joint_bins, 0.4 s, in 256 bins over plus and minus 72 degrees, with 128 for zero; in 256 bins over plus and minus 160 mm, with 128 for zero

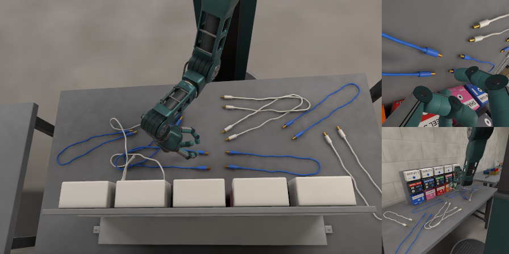R joints 35 20 90 -1 -110 -117, 433 -145 852, 10 61 -78, 10 78 62, 34, tips 0 29 107, 20 12 152, -20 11 153. Torso joints 689. Base. Camera 685 -52 1799, -33 -10 -94, 2 99 -11

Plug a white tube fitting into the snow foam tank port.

128 128 119 128 136 126 59 128 128 128 128 128 128 128 128 128 128 128 128 128
